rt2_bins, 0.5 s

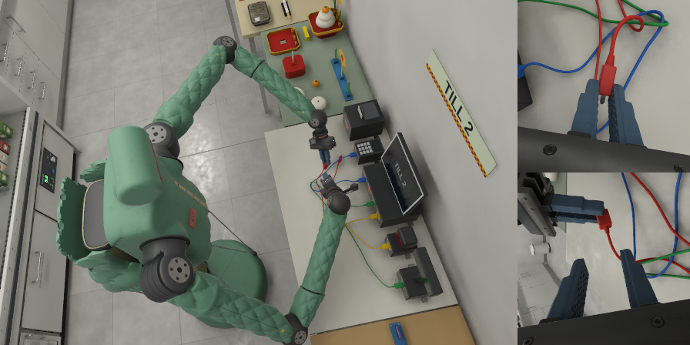R 682 134 994, 1 81 -59, 35 -55 -76, 34. L 707 244 933, 4 -64 -77, -72 52 -46, 12. Base. Camera 479 -550 2468, -5 47 -88, 97 -17 -15

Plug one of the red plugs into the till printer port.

0 129 144 109 128 128 128 177 119 110 134 102 107 120 255 128 128 128
